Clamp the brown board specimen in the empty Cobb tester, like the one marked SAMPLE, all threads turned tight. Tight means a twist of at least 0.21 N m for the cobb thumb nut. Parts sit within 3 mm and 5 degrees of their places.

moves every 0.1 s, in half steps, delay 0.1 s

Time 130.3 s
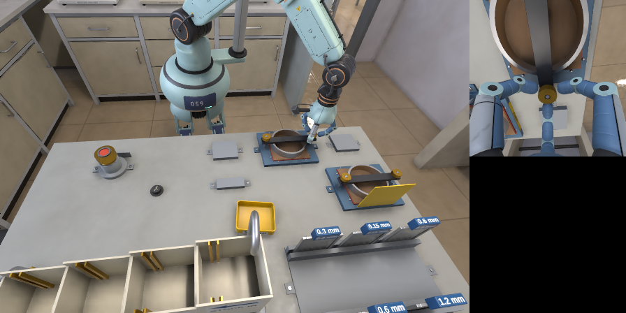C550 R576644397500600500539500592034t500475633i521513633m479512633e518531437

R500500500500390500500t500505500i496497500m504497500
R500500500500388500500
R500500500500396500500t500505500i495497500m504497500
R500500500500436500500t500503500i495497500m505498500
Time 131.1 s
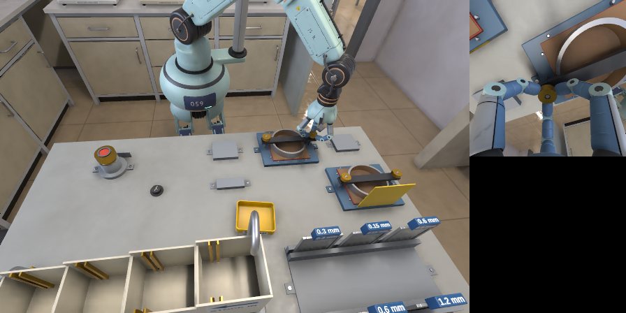C550 R576644397500600500433500575024t500479632i517510633m483509632e518531437

R501498499500550500500t500508496
R501498499500596500500t500509495i487491490m513492491
R501498499500616500500t500510494i485491489m514491490
R500498500500622500500t500511494i484490488m514490489
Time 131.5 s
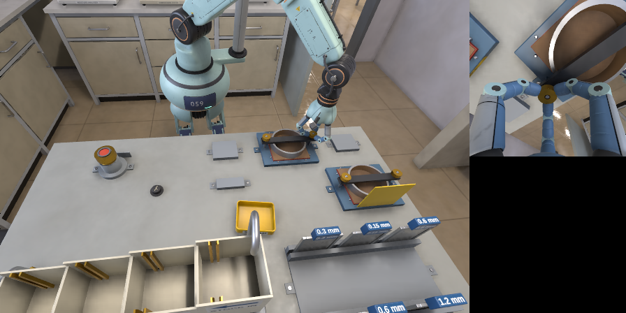C550 R576645397500600500464500593021t500481631i516509632m485509631e518531437

R499498499500620500500
R499498499500618500500
R499498499501622501500
R500498500501620501500
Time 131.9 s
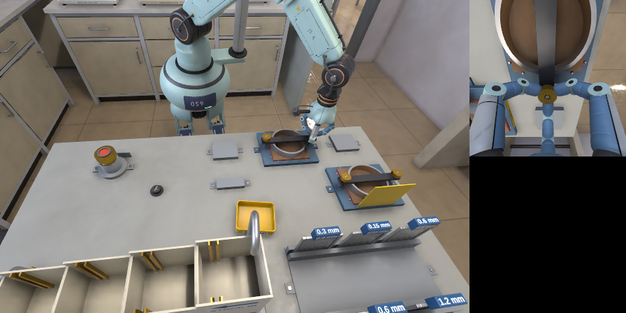C550 R576645397500600500540500592021t500481631i516509632m485509632e518531437

R499498501501618501500
R499498501500618500500
R499498501500622500500
R499498501500620500500
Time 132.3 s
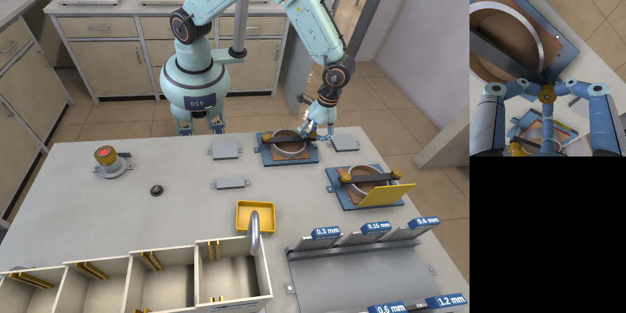C550 R576645397500600499599500514021t500481632i516509632m485509632e518531437

R499498501501620499500
R499498501501620499500
R500498503501618499500
R500498503500618500500t500511493m514489488
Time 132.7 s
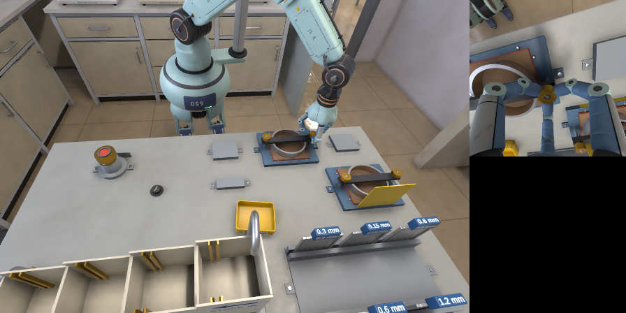C550 R576645397500600499572500431021t500481632i516509632m485509632e518531437

R500498503500620500500
R500498503501620499500
R500498503501618499500
R503498503500620500500
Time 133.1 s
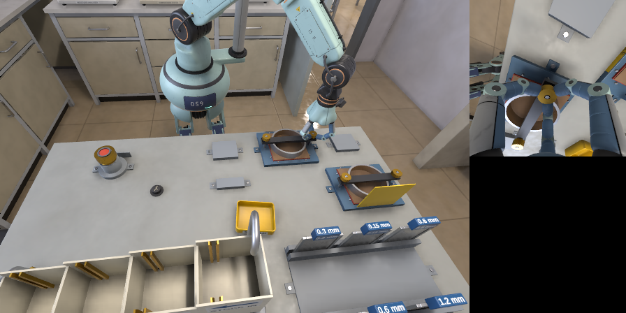C550 R576645397500600500492500400021t500481632i516509632m485509632e518531437

R503498503500618500500
R503498503500620500500
R503498503500618500500
R503498503500622500500
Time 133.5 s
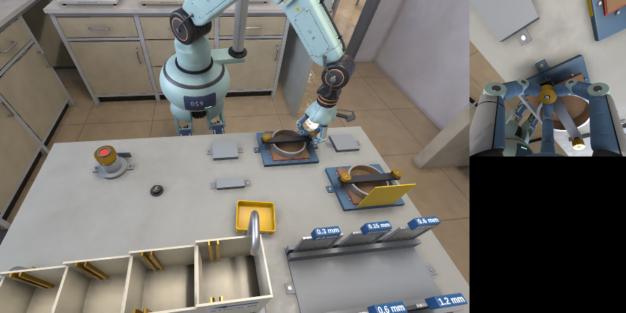C550 R576645397500600500417500444021t500481632i516509632m484509632e518531437

R503498500500618500500i485489487m513488488
R503498500499610501500t500508495i488492491m511491492
R503498500499572501500t500503499i496497498m504497498
R503498500500528500500t500499500i501500500m499501500
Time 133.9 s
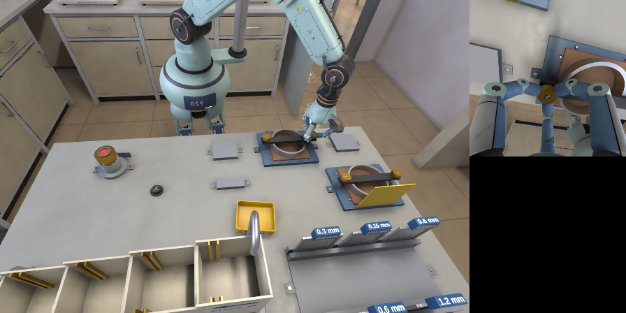C550 R576645397500600501402500518021t500481632i516509632m484509632e518531437

R503498500499508499500t500497500i502501500m497502500
R501500499499494499500t500495500i503502500m496502500
R500500500500452500500
R500500500500406500500t500498500i502501500
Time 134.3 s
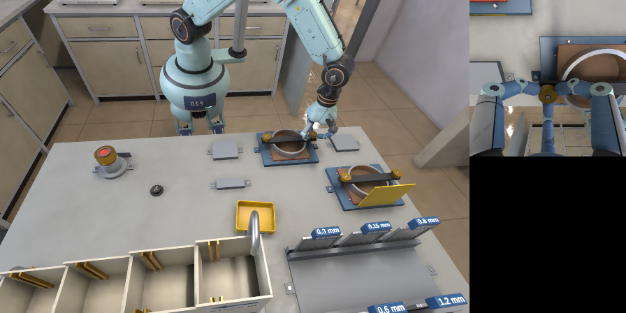C550 R576644397500600500408501538027t500478632i518511633m482511632e518531437

R501500501500386500500i502501500m498501500
R500500500500382500500
R500500500500380500500t500500501
R500500500500382500500i501500500
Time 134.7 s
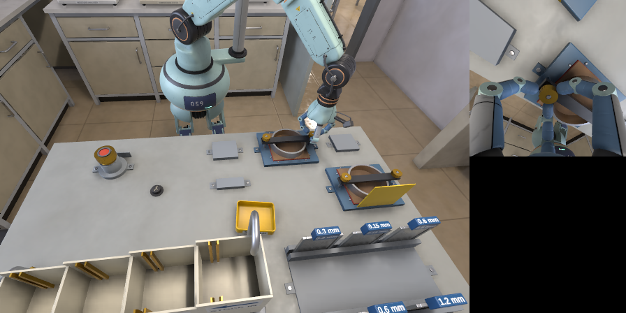C550 R576644397500600500407500462032t500476632i520512633m479512632e518531437

R500500500500382500500
R500500500500384500500m499500500
R500500500500382500500
R500500500500380500500
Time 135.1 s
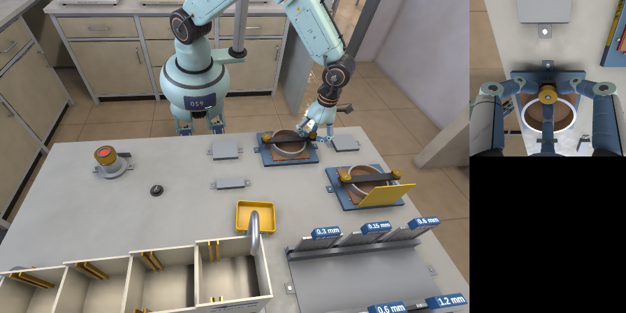C550 R576644397500600500470500405033t500475633i521512633m479512632e518531437

R500500500500382500500
R500500500500382500500
R500500500501382499500
R500500500501382499500
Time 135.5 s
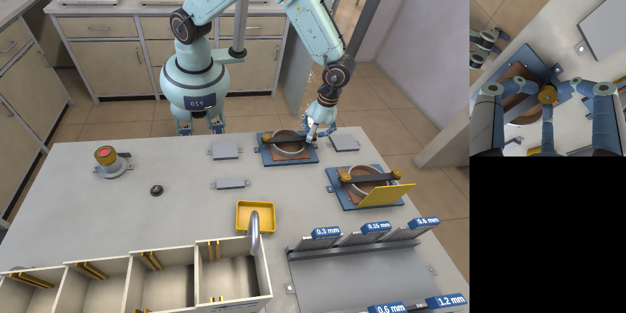C550 R576644397500600500555500417034t500475633i521512633m478512632e518531437

R500500500500384500500
R500500500500382500500
R500500500500380500500
R500500500499382499500
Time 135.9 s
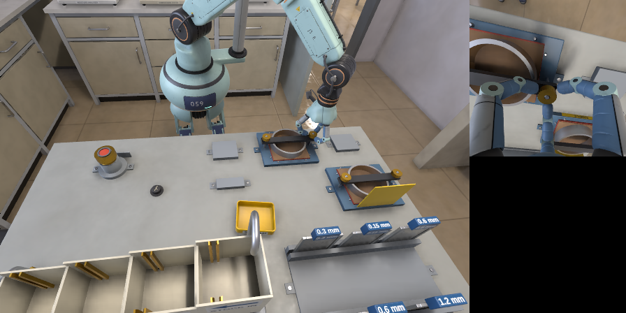C550 R576644397500600500600500490034t500475633i521512633m478512632e518531437

R500500500499382499500
R500500500500382500500
R500500500500380500500
R500500500500380500500t500505500i495497500m504498500
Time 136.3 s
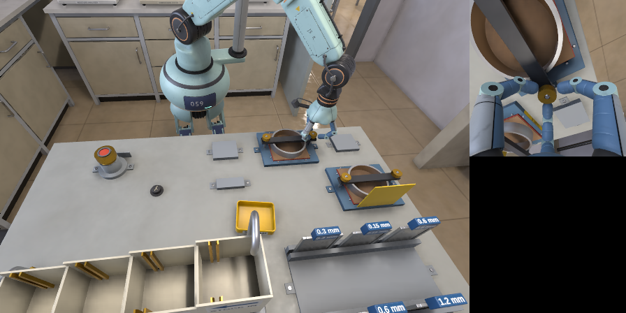C550 R576644397500600500578500562034t500475633i521512633m478512632e518531437

R500500500499384499500
R500500500499390499500t500505500m504498500
R500500500500430500500t500499499i495497499m504498500
R500500500500476500500t500498499i499500499m504498500
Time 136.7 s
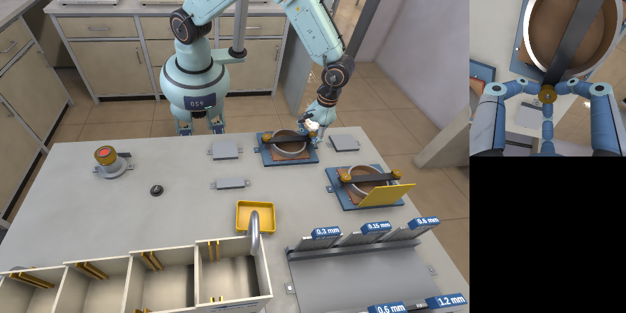C550 R576645397500600500492500600026t500479633i517510633m482511632e518531437

Rt500502498i496498497m503498498
Rt500508496i490494493m509495494
Rt500512494i484491489m514492489
R500500500500508500500t500509495i486492490m513493491
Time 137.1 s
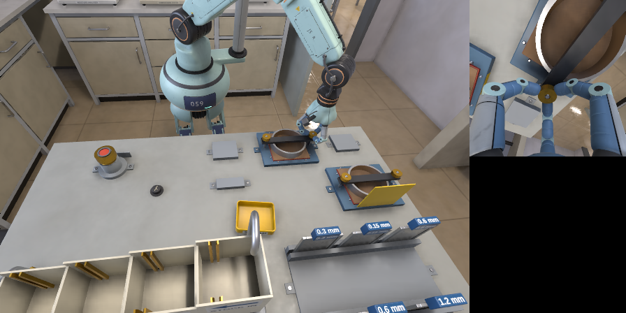C550 R576645397500600500481500598024t500479632i517510633m483509633e518531437

R500500500500548500500t500510494i485491489m514493490
R500500500500592500500
R500500500501612501500t500511493i483490487m516492488
R500498500501616501500t500513492i481489485m517490486
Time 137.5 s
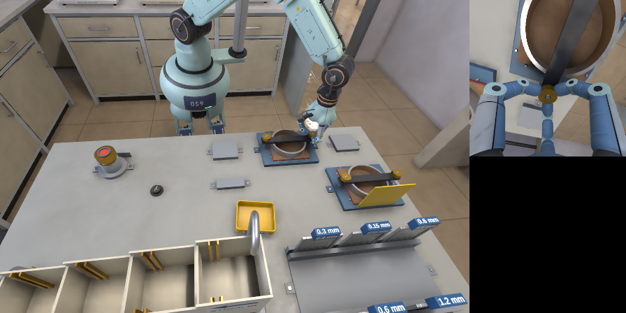C550 R576645397500600500516500599022t500481631i516510632m484509632e518531437

R499498501500616500500t500514491i479488483m519489485
R499498501500616500500
R499500501500616500500
R500500500500616500500m520490484
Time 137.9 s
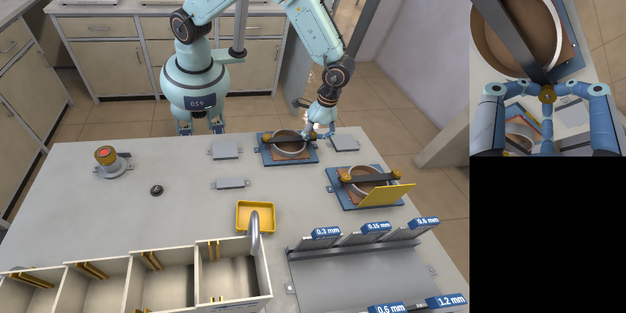C550 R576645397500600500586500551022t500481632i516510632m483509632e518531437

R499500501500616500500
R499500501501618499500
R500500503500616500500
R500498503500616500500
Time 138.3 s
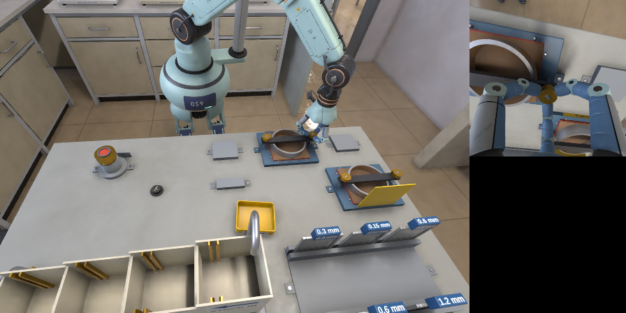C550 R576645397500600500594500467022t500481631i516510632m484509632e518531437

R501498501500618500500
R501500501500616500500
R501500501500618500500
R501498501500614500500
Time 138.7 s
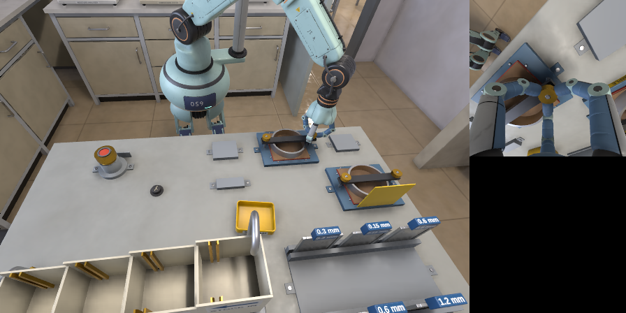C550 R576645397500600500535500406022t500481632i516509632m484510632e518531437

R501498501500602500500
R503498500499588499500
R503498500497584500500m517487486
R503498500499582501500
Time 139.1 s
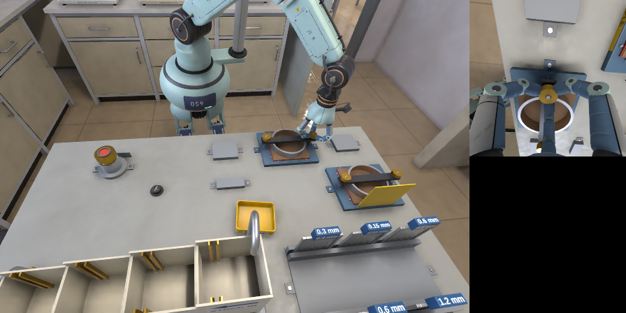C550 R576645397500600501461501408021t500481631i517507632m487512631e518531437

R503498500500580500500i476494483m515484486
R501498501499580499500t500514491i475497483m513481486
R500498500499580499500
R500498500499576499500i474499483m512479486
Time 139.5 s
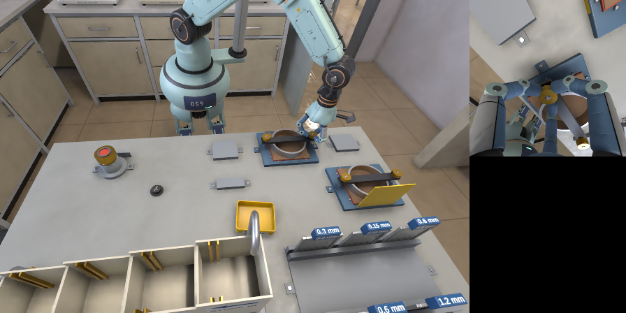C550 R576645397499600500416500446021t500482631i518503632m488515631e518531437

R500498500499548499500
Ri474501483m511478486
hold
Rt500513491i474503483m509476486
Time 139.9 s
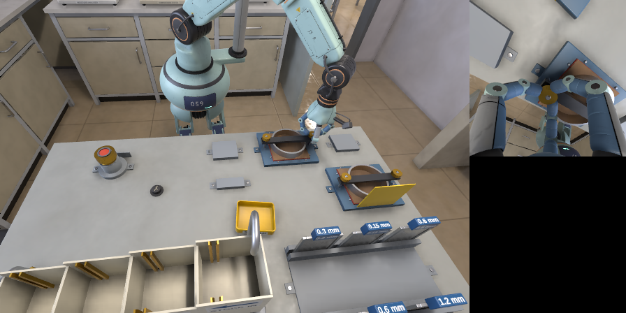C550 R576645397500600500402500478021t500482631i518503632m489516631e518531437

hold
Rt500512491i474504484m508476486
Rt500506496i487499492m507489493
R500498500500500500500t500501500i500499500m501500500
